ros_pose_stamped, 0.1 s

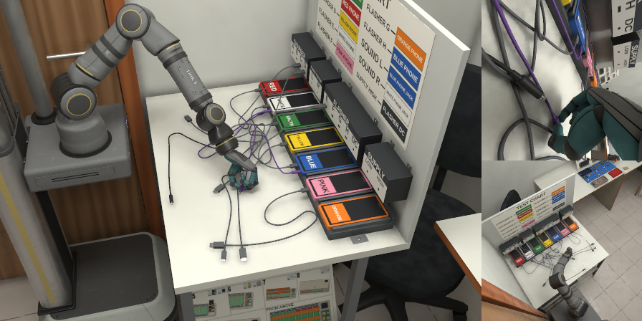R 467 -263 804, -22 -41 -88, 88 -48 0, 1, tips 14 27 90, 16 44 92, 5 37 56. Base. Camera 253 -1234 1760, 16 74 -65, 97 -22 -1
pose: {position: {x: 0.4667, y: -0.2634, z: 0.8043}, orientation: {x: 0.835, y: 0.496, z: -0.206, w: 0.124}}
gripper: {position: 0.0006}
thumb: {thumb_x: 0.0142, thumb_y: 0.0273, thumb_z: 0.0900}
index: {index_x: 0.0157, index_y: 0.0445, index_z: 0.0917}
middle: {middle_x: 0.0054, middle_y: 0.0365, middle_z: 0.0562}
base: {forward: 0.0000, left: 0.0000, turn_left: 0.000}

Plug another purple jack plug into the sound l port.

pose: {position: {x: 0.4661, y: -0.2639, z: 0.8201}, orientation: {x: 0.835, y: 0.495, z: -0.206, w: 0.125}}
gripper: {position: 0.0003}
thumb: {thumb_x: 0.0152, thumb_y: 0.0323, thumb_z: 0.0890}
index: {index_x: 0.0167, index_y: 0.0405, index_z: 0.0897}
middle: {middle_x: 0.0054, middle_y: 0.0366, middle_z: 0.0545}
